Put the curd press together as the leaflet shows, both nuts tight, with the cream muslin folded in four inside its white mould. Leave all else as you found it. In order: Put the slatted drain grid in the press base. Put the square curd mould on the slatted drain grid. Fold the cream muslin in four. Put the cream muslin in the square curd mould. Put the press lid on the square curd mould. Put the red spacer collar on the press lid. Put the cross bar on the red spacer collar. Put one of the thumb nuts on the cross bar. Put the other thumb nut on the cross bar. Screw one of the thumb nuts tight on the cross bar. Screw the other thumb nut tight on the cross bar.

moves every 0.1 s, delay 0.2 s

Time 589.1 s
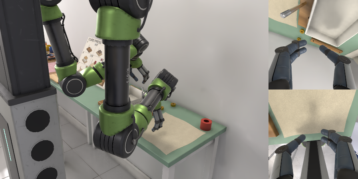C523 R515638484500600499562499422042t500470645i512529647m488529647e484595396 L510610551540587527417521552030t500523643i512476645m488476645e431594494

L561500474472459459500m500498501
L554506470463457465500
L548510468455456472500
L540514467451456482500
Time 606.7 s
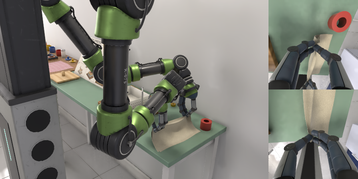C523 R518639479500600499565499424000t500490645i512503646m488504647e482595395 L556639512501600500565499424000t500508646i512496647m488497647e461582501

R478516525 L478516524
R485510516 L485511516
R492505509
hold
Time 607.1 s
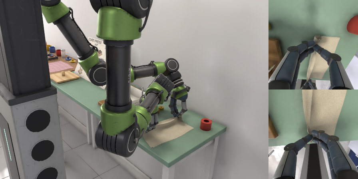C523 R511645488500600499565499424000t500490645i512503646m488504647e485595397 L549645521501600500565500424000t500508646i512496647m488497647e456585503

hold
R499500499501500500500
hold
hold
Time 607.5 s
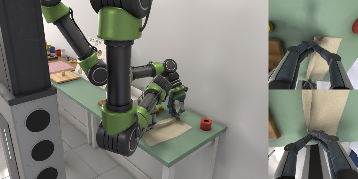C523 R510646489500600500565500424000t500490645i512503646m488504647e485595397 L548646522501600500565500424000t500508646i512496647m488497647e456585503

hold
R499497500t500511495i500493496m500492496 L499497500t500488494i500507496m500509495
R499493500t500500498i500505499m500504498 L499493500t500500497i500495498m500497498
R500482499500499500500t500487500i500518500m500517500 L499482500500501500500t500514499i500483500m500482499
R504472498500495500500t500482501i500522501m500521500 L500471499500505500500t500519501i500479501m500478500
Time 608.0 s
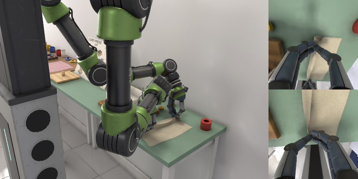C523 R510645489500600500565500424000t500490645i512504646m488504647e485595397 L548645522501600500565500424000t500508646i512496646m488496647e456585503

R521469491500480500500m500518501 L502468499500518500500t500518501i500482501
R539473483501463498500i500510500 L504472498500533500500t500509500
R552482476507451492500 L506481498500543500500t500503500i500496500
R556488473515446484500i500501500m500501500 L507487498499547501500i500499500
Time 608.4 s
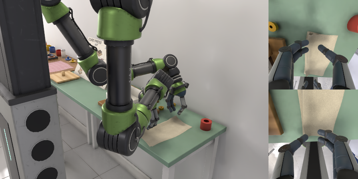C523 R513638488500600501573500432032t500474646i512524647m488524647e486595401 L548637522501600500557500418033t500526646i512476647m488476647e458583504

R555493472520446474500 L506490497499548501500
R553495471521447466500 L505490496501548499500
R551495471515449461500 L503491496506548489500
R550495471505450459500 L503492497511549478500
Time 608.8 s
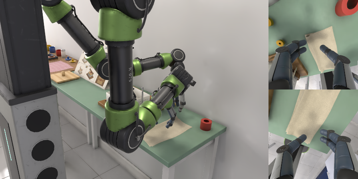C523 R531634480514597520598490481036t500473646i512526647m488526647e485595400 L551634521500600500510500401036t500527646i512474647m488474647e469576507

R549494470493451459500 L502493501517551471500
R549493468483451459500 L502494505523554470500
R546492465474450463500 L503493511528557476500
R543491462467449467500 L504493515532560483500
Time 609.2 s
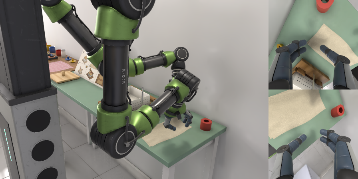C523 R548632472536584541581450530036t500473646i512526647m488526647e481595396 L552631521525597507459517410036t500527646i512474647m488474647e463581503

R539489460460448475500 L506492519534561494500
R536489460456447483500 L506493522534560503500
R533488461455446496500 L507493523531558513500
R531489465456446507500 L506493522527556521500
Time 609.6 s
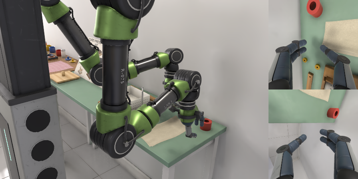C523 R562629460543583536530450581036t500473646i512526647m488526647e482595398 L555629526549586513422550463036t500527646i512474647m488474647e460583500

R525491472460446519500 L504494518520555528500
R518494482465447526500 L501496512513555534500
R507497494475449522500 L496498505506554537500
R496500507485449512500 L489501497501554536500
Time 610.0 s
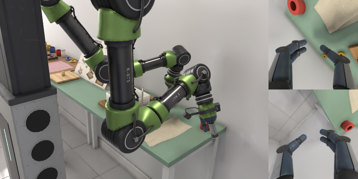C523 R571627450520597514476491597036t500473646i512526647m488526647e493595407 L556627533537592511410533530036t500527646i512474647m488474647e470577500

R481505524494446504500 L479504486501557526500
R468509539500443499500 L469508477502561514500
R459512550503441498500 L462511471502564503500
R455514556504441499500 L460513469501565498500
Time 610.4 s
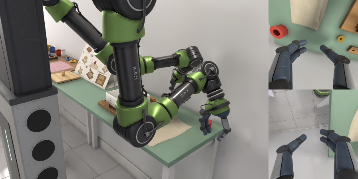C523 R570628452501600502427499569036t500473646i512526647m488526647e492595407 L553629532505600500439503579036t500527646i512474647m488474647e473575498

R455515559505442500500 L460514468500564496500
R455516561505442501500 L461514468500564496500
R455516561505442501500 L461514468499563496500
R456516559505443502500 L462513468498562496500
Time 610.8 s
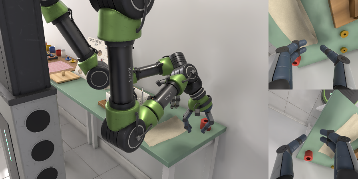C523 R554633472498600505400498503036t500473646i512526647m488526647e487595402 L539633520506600497514503599036t500527646i512474647m488474647e449589492

R460513552505449502500 L466512471498555496500
R468510543505459502500 L473509477498545497500
R479506528504473502500 L483506485498529498500
R489503515
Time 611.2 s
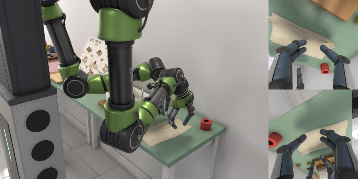C523 R543637487494600506412497453036t500473646i512526647m488526647e487595403 L529637511505600492565503576036t500527646i512474647m488474647e429594489

L496501497
hold
R499500500
hold
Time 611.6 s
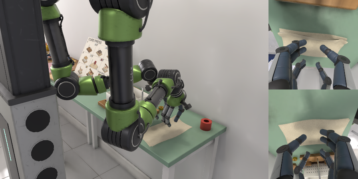C523 R539638493491599507422497438036t500473646i512526647m488526647e488595404 L526638509505599489578503562036t500527646i512474647m488474647e426595489

hold
R498509498500501500500 L500509498500501499500
R497519497500502500500 L501520496500503499500
R497529497500503500500 L501530495
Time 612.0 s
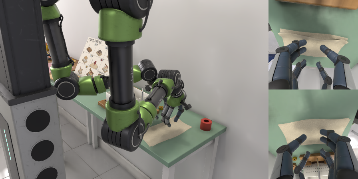C523 R539639493491599507422497438036t500473646i512526647m488526647e488595404 L526639509505599489578503562036t500527646i512474647m488474647e426595489

R497533497 L501532496500503499500
R498529498 L500528498
R499522499 L499522499
R499513500 L499513499
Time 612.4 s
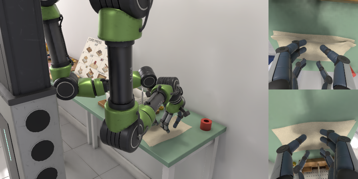C523 R538648492491599507420497440036t500473646i512526647m488526647e487595402 L527648508505599489580503560036t500527646i512474647m488474647e425595488

hold
hold
hold
hold
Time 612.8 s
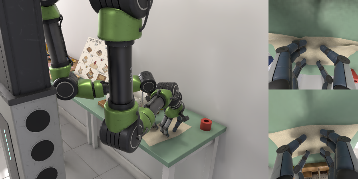C523 R538651492491599508420497440036t500473646i512526647m488526647e487595402 L527651507506599489580502560036t500527646i512474646m488474647e425595488

Rt500505500i500496500m500495500 Lt500495500i500503501m500505500
Ri500495500 L499501500i500504501m500506500
R500501499t500505500m500495500 L499502500t500495500
R500502499t500505500i500495500m500495500 Lt500495500i500505500m500506500
Rt500505500i500495500m500495500 L500502500t500495500i500505500m500506500
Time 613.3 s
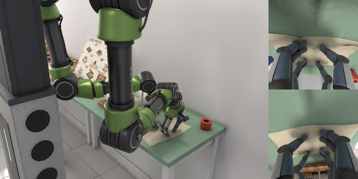C523 R538651492491599508420497440027t500477646i512522646m488522647e487595402 L527651507505599489580502560028t500523646i512477647m488479647e425595488

Rt500505500m500495500 Lt500495500i500505500m500506500
Rt500505500i500496501m500495500 Lt500495500i500505500m500506500
Rt500505500i500496501m500495500 Lt500494500m500506500
R499502499t500505500i500496501m500494500 Lt500494500i500504501m500506500
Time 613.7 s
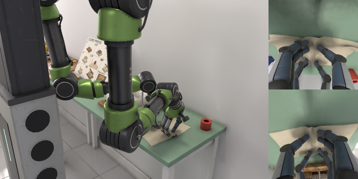C523 R538652492491599508420497440017t500483646i512518646m488516647e487595402 L527651507505599489580502560016t500517646i512482646m488485647e425595488

Rt500506500i500496500m500494500 Lt500494500i500504501m500506500
Rt500506500i500495500m500494500 L499502500t500494500m500506500
Rt500506500m500494500 Lt500494499i500505500m500506499
Rt500506500i500496501m500494500 Lt500493499i500505500m500506499
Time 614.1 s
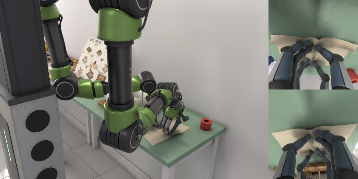C523 R538652492491599508420497440007t500488646i512514646m488511647e487595402 L527651507505599489580502560006t500511646i512485647m488491647e425595488

Rt500506499i500496500m500493499 Lt500493499i500505500m500507499
R499502499t500507499i500495500m500493499 Lt500498499i500501500m500502499
Ri500495500m500493499 Lt500493497i500504499m500506498
Rt500502499i500495500m500497499 Lt500488494i500508497m500510495
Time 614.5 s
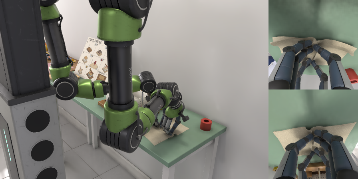C523 R538651492491599508420497440000t500493646i512510647m488506648e487595402 L527651507506599489580502560000t500508646i512489647m488494648e425595488

Ri500494500 Lt500485492i500510496m500513494
R500502499i500494500 Lt500485493
Rt500507497i500497498m500493497
Rt500512495i500495497m500490496 L499503499
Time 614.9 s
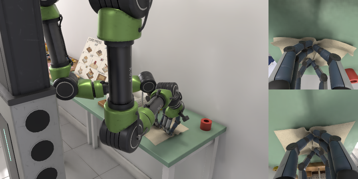C523 R538651492491599508420497440000t500492646i512506647m488506648e487595402 L527652507506599489580502560000t500507646i512491646m488495647e425595488

Rt500516492i500491495m500487494
Rm500486494
L498502500
Rt500515493
hold
R499502498
hold
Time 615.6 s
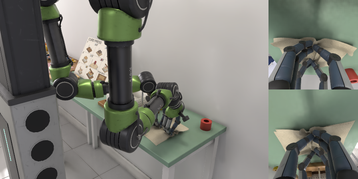C523 R538651492491599508420497440000t500494646i512507646m488505648e487595402 L527652507506599489580502560000t500507646i512491646m488495647e425595488

hold
L499503499
hold
hold
R500503499 L498502500
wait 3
R498495500501500501500 L500494498499500500500
R498486501 L501486497498500499500
R498478501502500501500 L501478497
